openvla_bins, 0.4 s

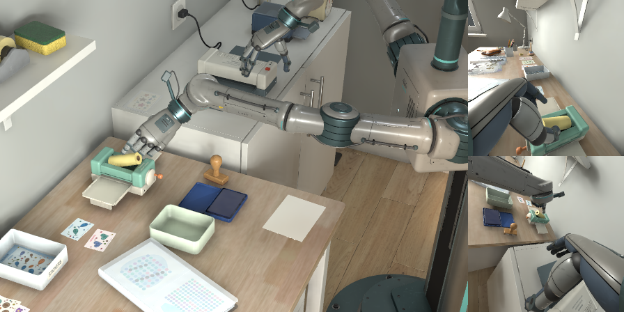R 85 -228 2068, -2 81 58, -96 15 -24, 93, tips 15 -10 122, 21 103 119, 4 105 123, -13 105 119, -28 101 98. L -253 -29 1937, -61 44 65, 44 -49 75, 30, tips 15 -13 122, 15 -81 123, 6 -36 87, -8 -31 78, -18 -32 70. Camera 1233, 2 -81 -58

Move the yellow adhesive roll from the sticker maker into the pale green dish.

128 128 128 128 128 128 255 128 128 128 128 128 128 128 128 128 128 128 128 128 128 128 129 129 129 132 128 125 82 128 128 128 128 128 128 128 128 128 128 128 128 128 128 128
